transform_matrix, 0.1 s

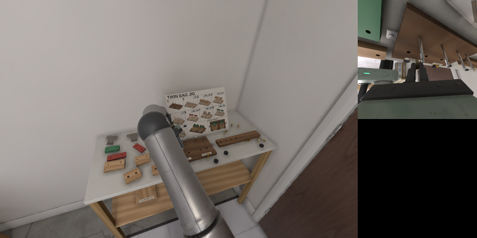R 543 -62 67, -56 -36 -75, 53 -85 1, 9. Base. Camera 16 123 676, 77 -25 -59, -31 -95 0
matrix: 0.637 0.529 -0.561 0.543 0.390 -0.849 -0.358 -0.062 -0.665 0.009 -0.747 0.067; gripper: 0.009
base: 0.000 0.000 0.000

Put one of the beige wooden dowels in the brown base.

matrix: 0.604 0.499 -0.621 0.541 0.345 -0.866 -0.361 -0.039 -0.718 0.004 -0.696 0.061; gripper: 0.000
